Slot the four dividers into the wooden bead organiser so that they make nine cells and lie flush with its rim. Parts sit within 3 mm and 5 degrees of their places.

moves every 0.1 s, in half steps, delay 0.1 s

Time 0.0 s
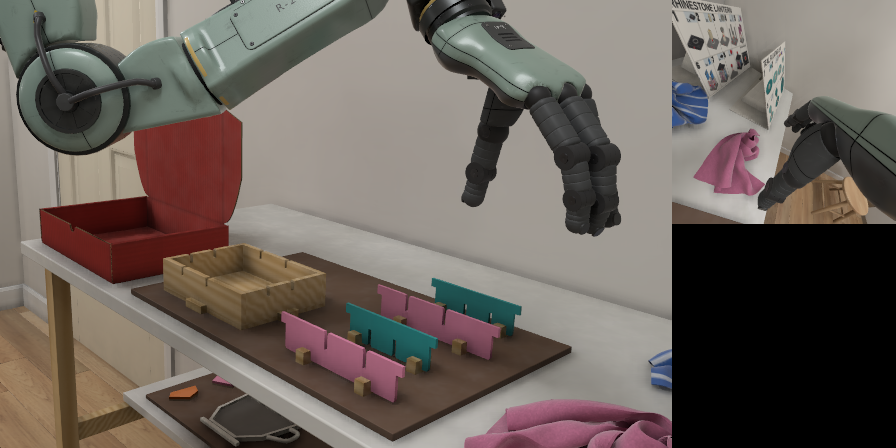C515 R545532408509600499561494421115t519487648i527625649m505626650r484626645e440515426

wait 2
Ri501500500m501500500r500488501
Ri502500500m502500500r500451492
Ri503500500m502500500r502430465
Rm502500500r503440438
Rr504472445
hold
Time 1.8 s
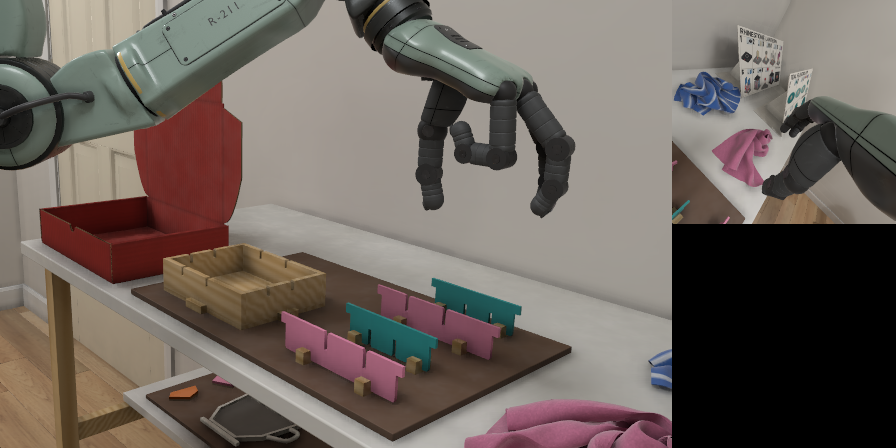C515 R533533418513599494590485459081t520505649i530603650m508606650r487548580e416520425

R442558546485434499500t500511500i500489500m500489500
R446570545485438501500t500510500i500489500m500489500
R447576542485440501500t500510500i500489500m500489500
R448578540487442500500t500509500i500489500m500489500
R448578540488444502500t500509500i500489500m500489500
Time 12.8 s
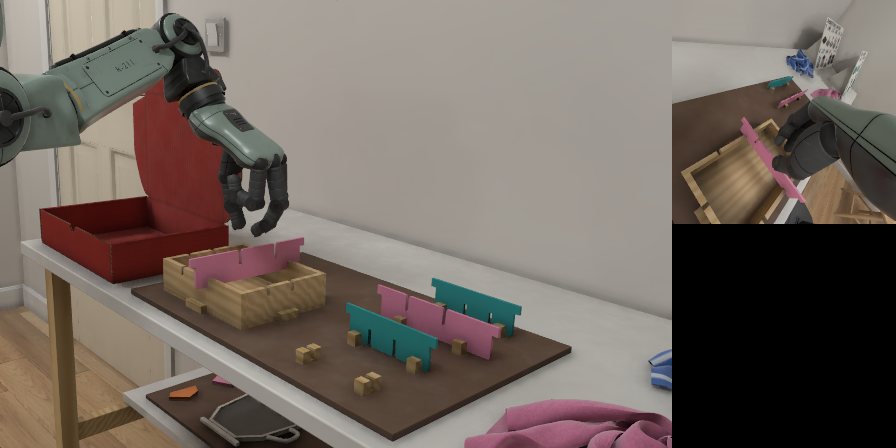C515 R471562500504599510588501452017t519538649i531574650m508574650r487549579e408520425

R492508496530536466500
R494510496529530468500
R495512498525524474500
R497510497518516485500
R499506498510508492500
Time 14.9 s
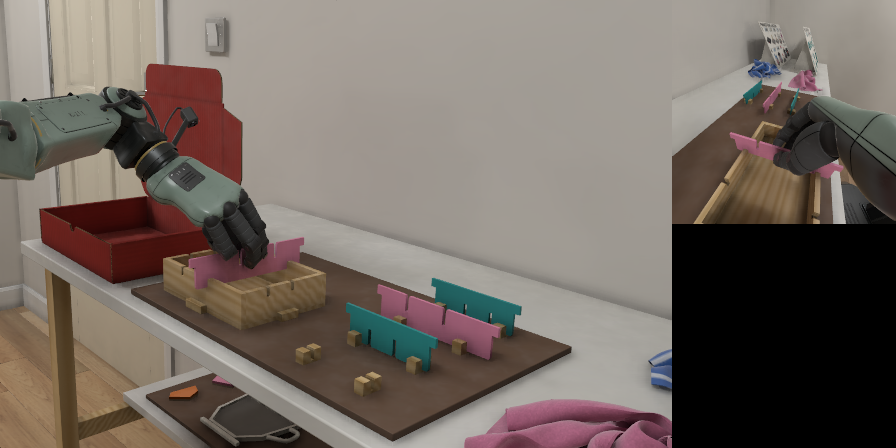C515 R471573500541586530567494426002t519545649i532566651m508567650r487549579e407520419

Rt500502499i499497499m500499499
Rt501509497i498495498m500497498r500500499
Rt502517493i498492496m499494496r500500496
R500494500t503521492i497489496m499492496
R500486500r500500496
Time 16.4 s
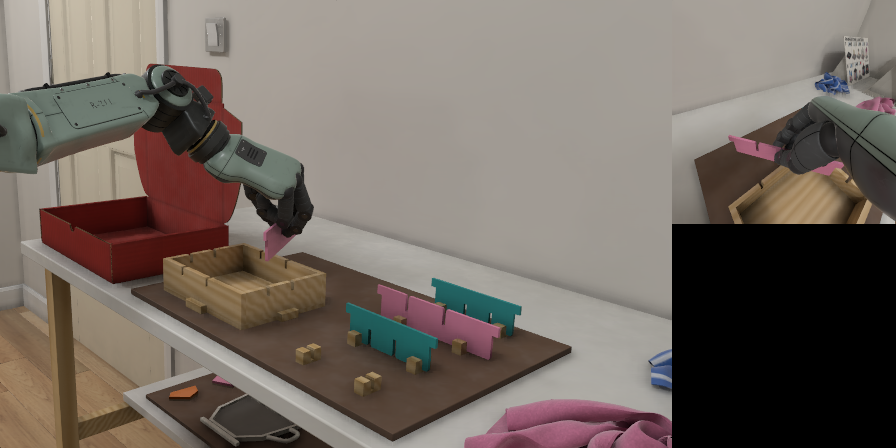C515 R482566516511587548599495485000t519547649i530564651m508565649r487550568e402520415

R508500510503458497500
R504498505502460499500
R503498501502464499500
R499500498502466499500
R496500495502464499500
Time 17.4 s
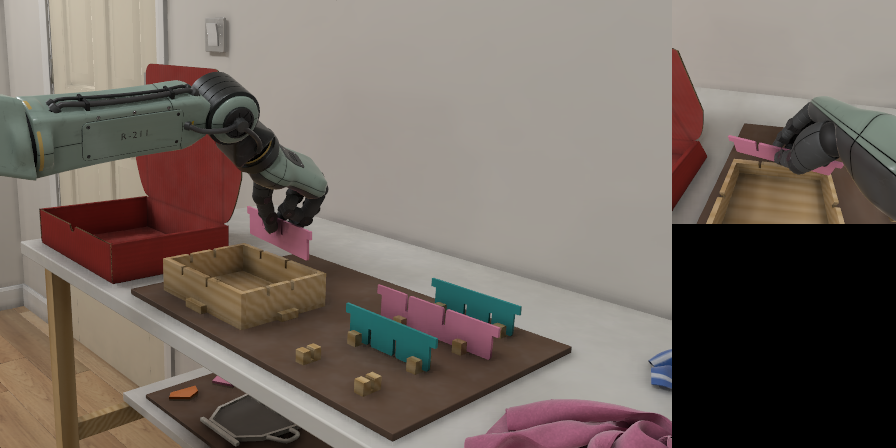C515 R479566513477587544583494555000t519547649i530564651m508565649r486551567e399520418

R473508467501454502500
R468510463500456500500
R474510469500464500500
R483508481499478503500
R492504490499490503500
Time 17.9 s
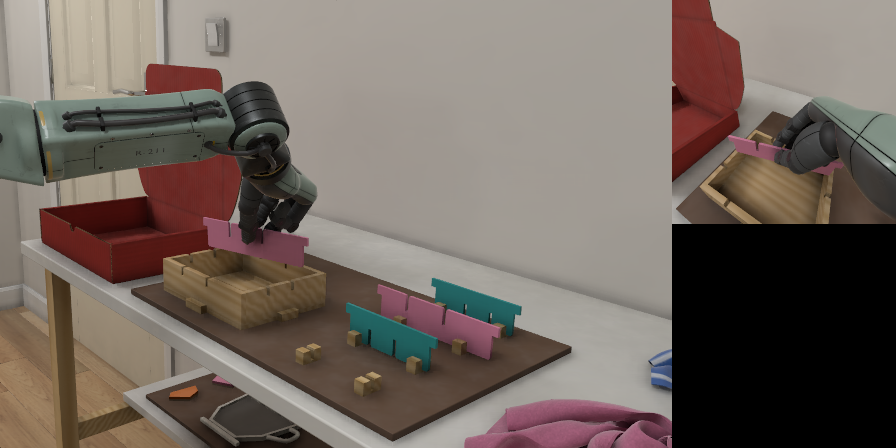C515 R471568505463586535560493580000t519547649i530564651m508565649r486551567e401520421

R497502497
hold
hold
hold
R500506500497500503500
R502512499
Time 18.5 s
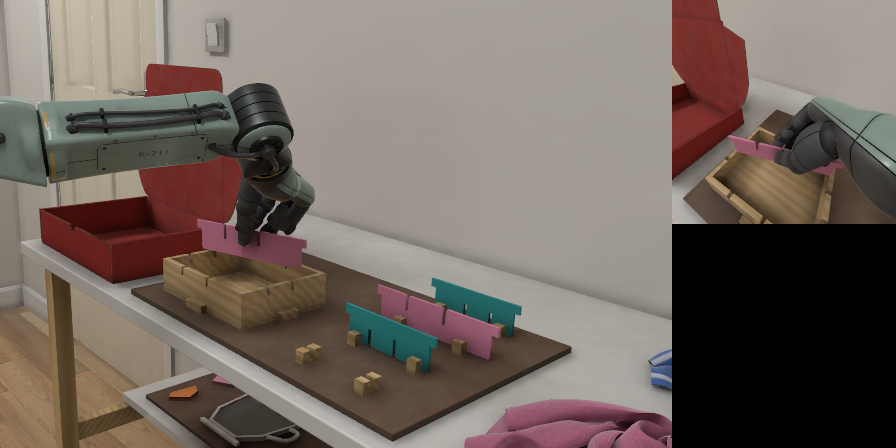C515 R471568505462586533558495581000t519547649i530564651m508565649r486551567e402520421

R500520500497504503500
R500528500499508503500
R497532499500516500500
R497530497500522500500
R497520497499526498500
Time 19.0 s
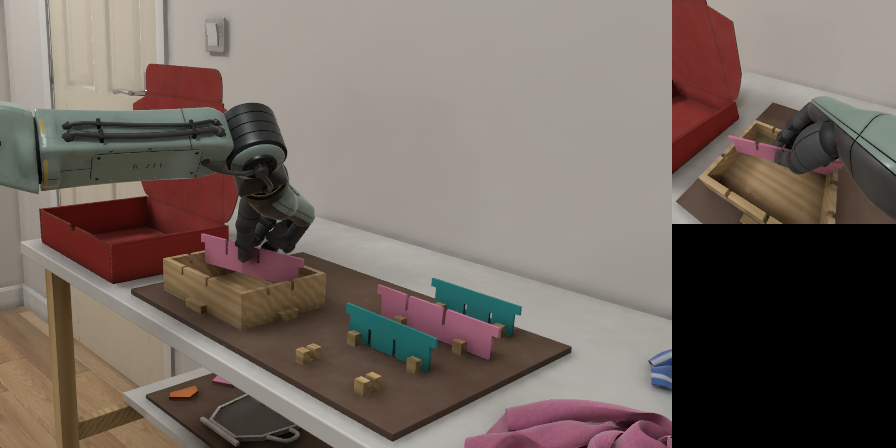C515 R471576505464586536567497574000t519547649i530564651m508565649r486551567e399520420

R497514499499526498500
R498506501502518499500
R499502498502510499500
hold
R500500500
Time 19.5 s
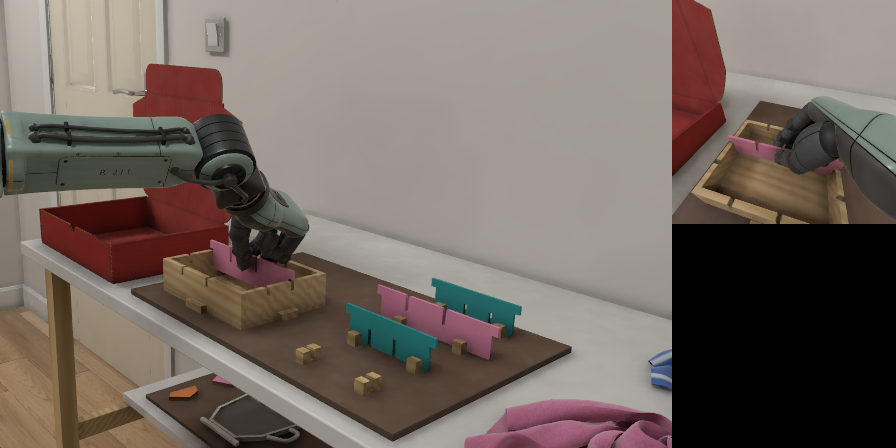C515 R471577505470586542577496564000t519547649i530564651m508565649r486551567e394519416

hold
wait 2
R498500501500502500500
hold
R498502501
R500504500
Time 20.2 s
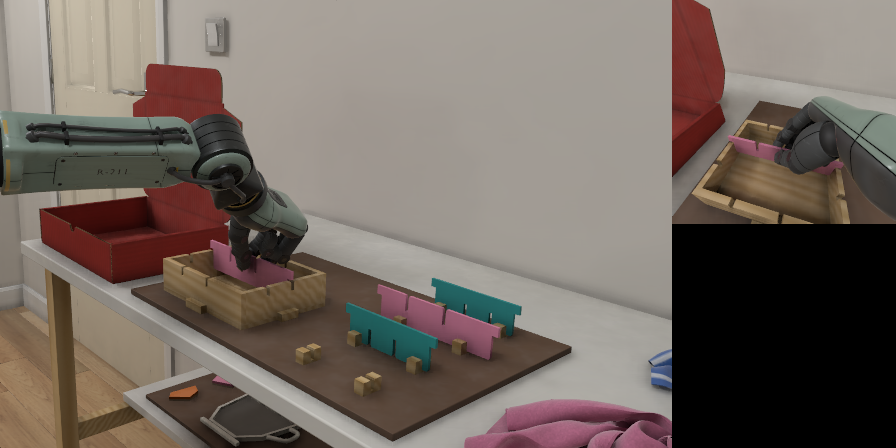C515 R471578505470586542578496563000t519547648i530564651m508565649r486551567e394519416

R500508500
R500510500
R500510500
R500510500
R500508500
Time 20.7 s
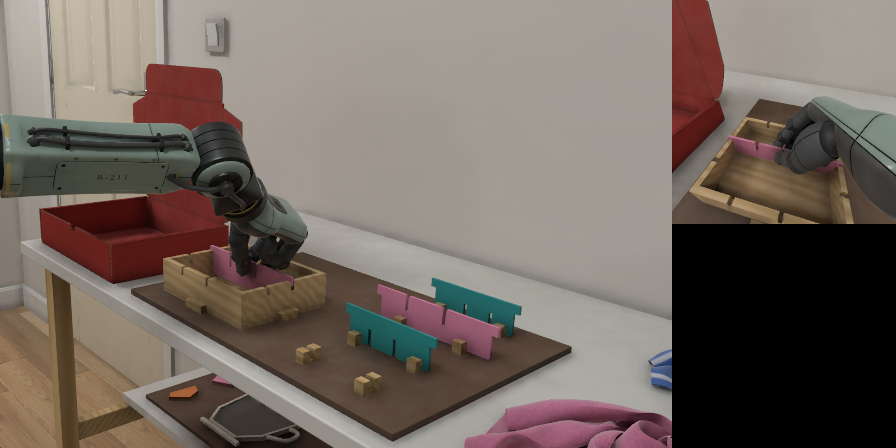C515 R471580505470586542578496563000t519547648i530564651m508565649r486551567e394519416

R500508500
R500508500
R500504500499502498500
hold
hold
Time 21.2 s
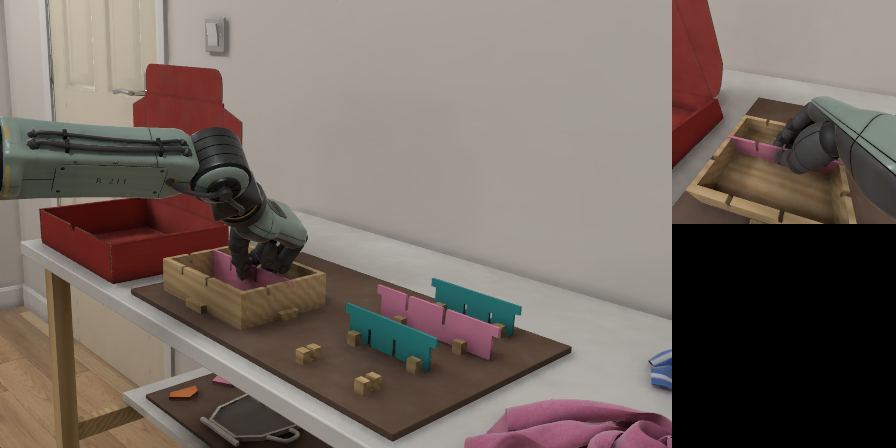C515 R471581505471586542578496562000t519547649i530564650m508565649r486551567e394519416

R500502500t502514495i499492497m500494498r500501500
R500500500t501505498i500497499m500498499r500501500
Rt500499500i500501500m500501500r500499500
Rr500499500
Ri499501500m500501500
Rt500499500i499501500m500501500
R500494500t500497500i499503500m500503500
R500484500t500494500i500508500m500506500r500499504
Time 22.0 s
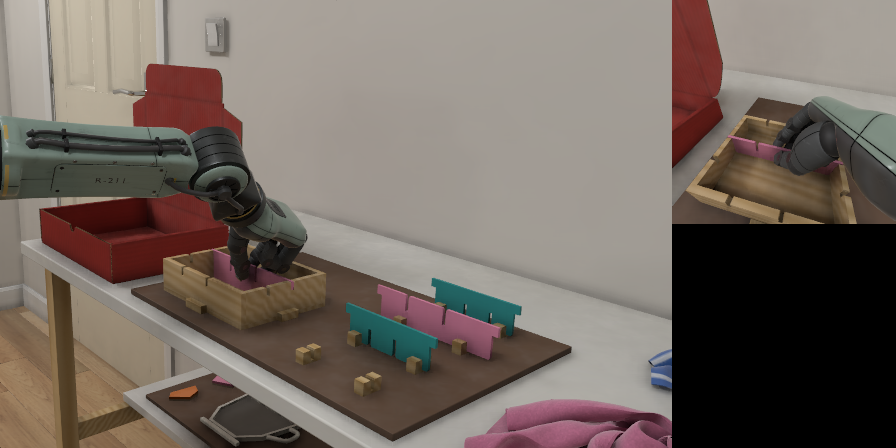C515 R471581505471586542578496562004t519545649i530566651m508568650r486551567e394519416

R500466500i500506500m500505500r501499506
R502454499t501498500i501503499m500502500r500500508
R513458493494498496500r500499507
R531470485487498488500t501499500i500501500m500501500r500499506
R560482472477498476500t500498500i500502500m500502500
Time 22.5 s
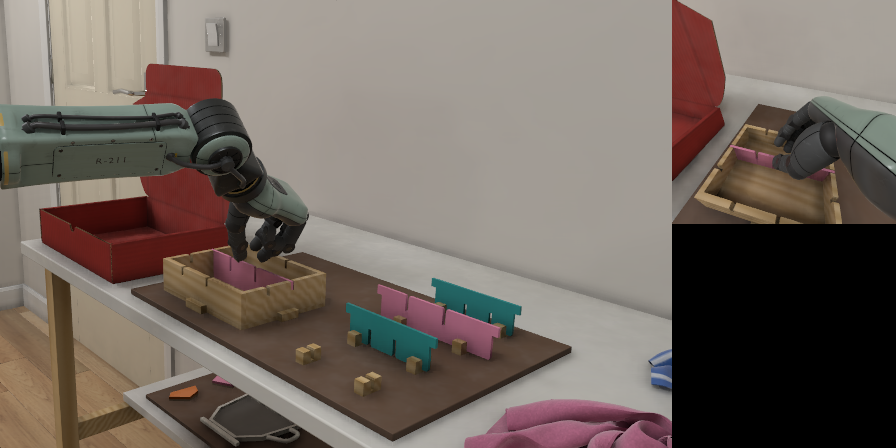C515 R473572503474588539578495563013t519540649i531572650m508572650r486549576e394519416

R584492462465498468500
R598496455459498462500r500500501
R605498450456496458500
R607500449453496457500
R607502449452498455500
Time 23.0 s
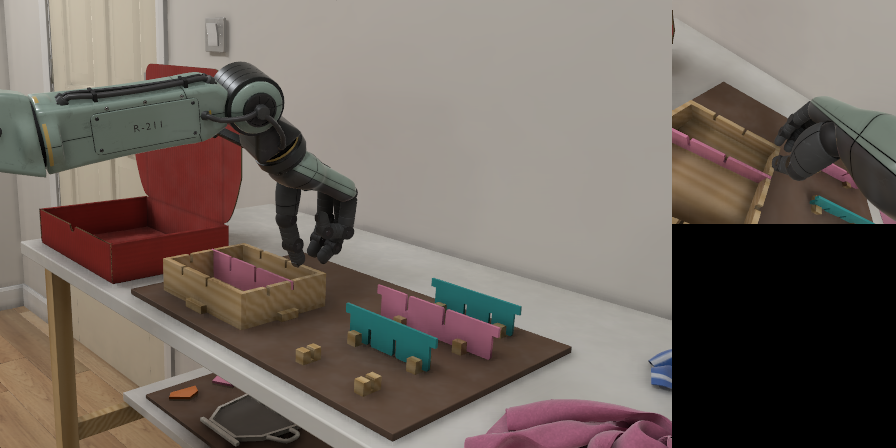C515 R499571490504600505574493567017t519538649i531574650m508574650r486549579e404520422

R607504449452498455500
R605508448453496457500
R594510454457496462500
R578512464463498468500
R551510476475498477500
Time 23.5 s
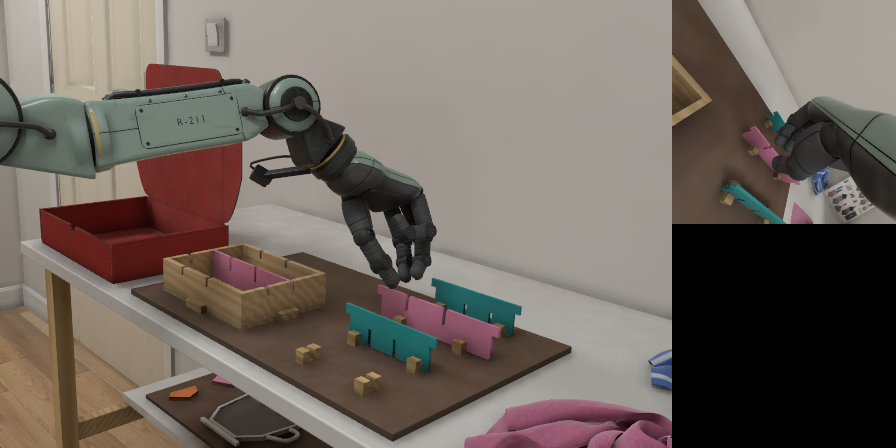C515 R528572474539586466570496571017t519538649i531574650m508574650r486549579e413520427

R526504489487498488500
R509502495495498493500
hold
hold
hold
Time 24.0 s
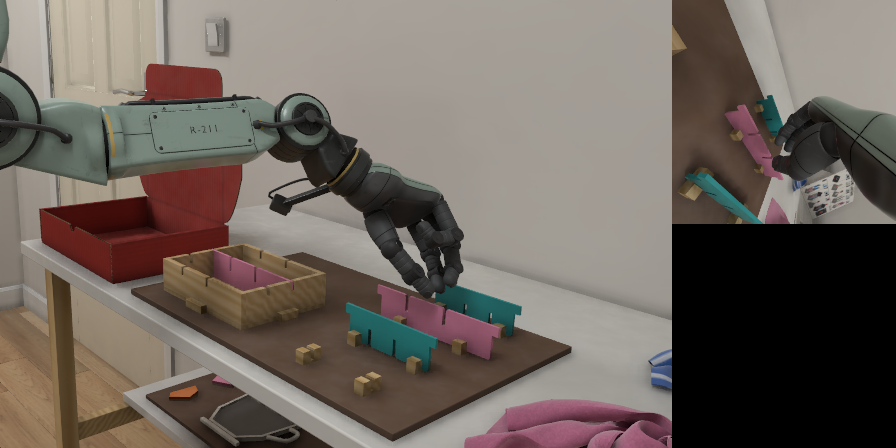C515 R534573471546579459569496572017t519538649i531574650m508574650r486549579e414520428

hold
R500508500
R500516500
R500526500
R500534500
R501532502
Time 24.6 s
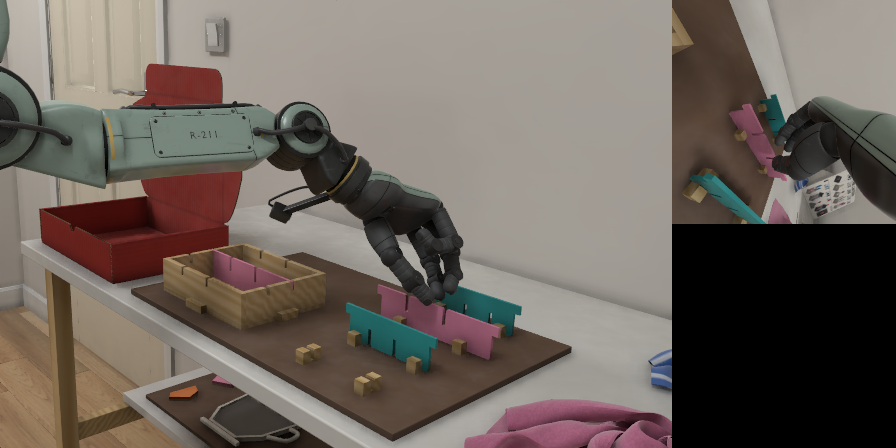C515 R534577472546579459569497572017t519538649i531574650m508574650r486549579e415520428

R500526500t500502500i500499500m500498500
R500518500t500505500i500496500m500495500
R500510500t500505500
Rt500505500i500495500m500495500
Rt500505500i500495500m500495500
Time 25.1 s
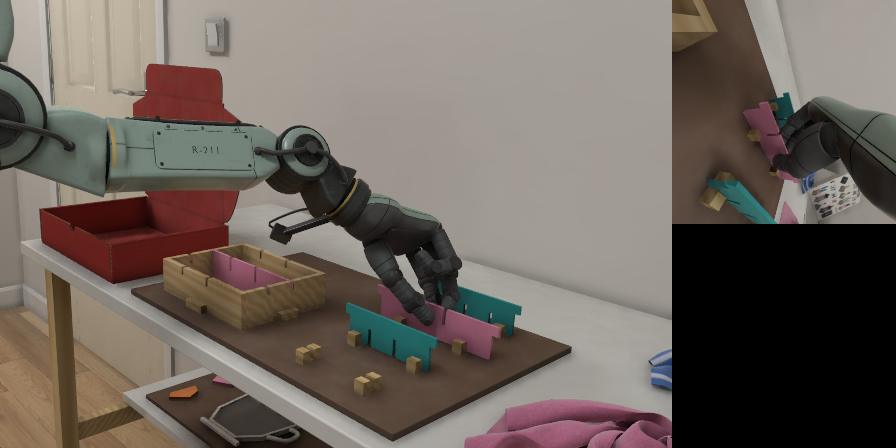C515 R534582472546579459569496572008t519543649i531570650m508570650r486549579e415520428

Rt500505500i500495500m500495500
Rt500505500i500495500m500495500
Rt500501500i500499500m500499500
Rt501508497i499497498m500497498r500500499
R500494500t502516494i498494497m499494496r500500496
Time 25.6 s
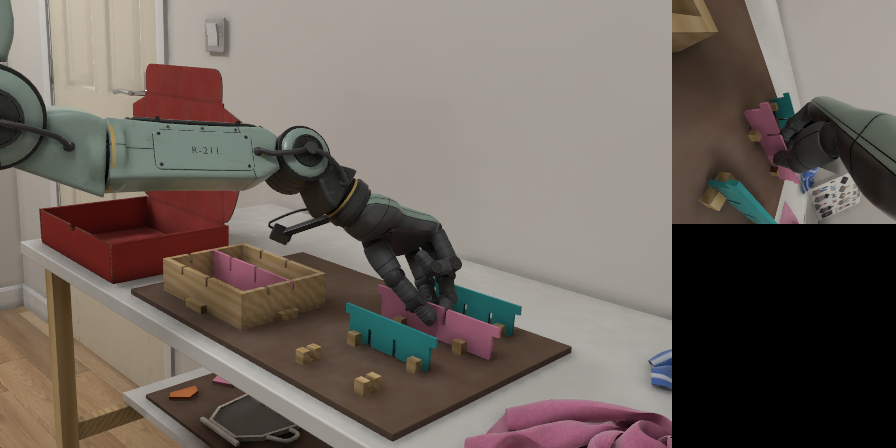C515 R534582472547579459569496572002t519545650i531566650m508566651r486549579e415520428

R500482500t502520492i498491496m499491495
R500460500r500500496
R498442501r500500497
R491438503500502500500i498491497r500500497
R479446507r500501497
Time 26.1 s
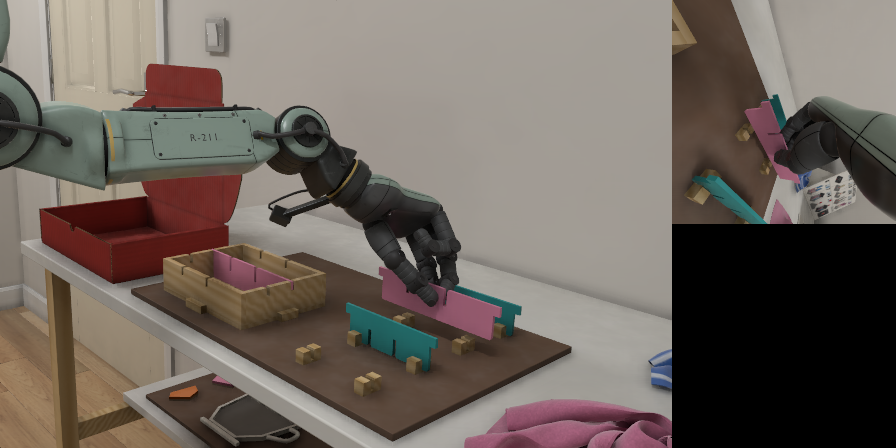C515 R533572472547579459569496572000t520548648i531566650m508565650r486549574e414520427

R454464519498504501500
R425484529498508501500r500501497
R405496538500510500500
R394500542500510500500r500501497
R391500541500510500500
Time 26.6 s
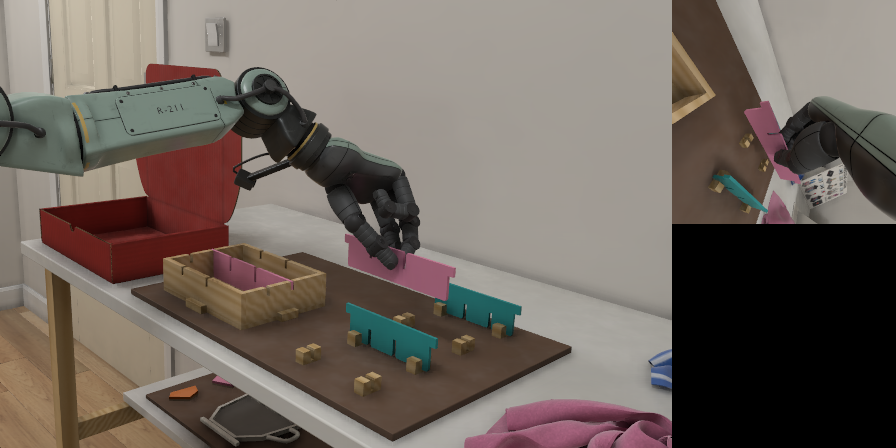C515 R515566479544579457573496568000t519548648i530566650m508565650r486550570e405520422

R395502539500510500500
R398502540499508503500
R400502540499508503500
R400504540501510502500
R396506541501510502500
